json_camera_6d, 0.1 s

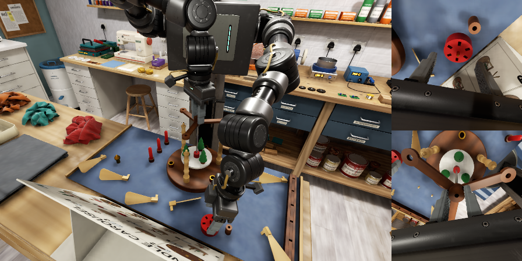R 7 -42 639, -2 81 59, -49 -52 70, 27. L 43 241 555, -29 77 57, -2 59 -81, 70. Camera 587, 3 -81 -59
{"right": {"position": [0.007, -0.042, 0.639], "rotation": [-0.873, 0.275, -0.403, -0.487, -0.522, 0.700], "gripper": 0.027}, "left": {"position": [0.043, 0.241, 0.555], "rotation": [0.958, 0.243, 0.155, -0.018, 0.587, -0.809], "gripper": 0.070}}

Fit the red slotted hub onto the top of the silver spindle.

{"right": {"position": [0.007, -0.033, 0.645], "rotation": [-0.873, 0.275, -0.403, -0.488, -0.522, 0.700], "gripper": 0.016}, "left": {"position": [0.043, 0.241, 0.555], "rotation": [0.958, 0.243, 0.155, -0.019, 0.588, -0.809], "gripper": 0.070}}
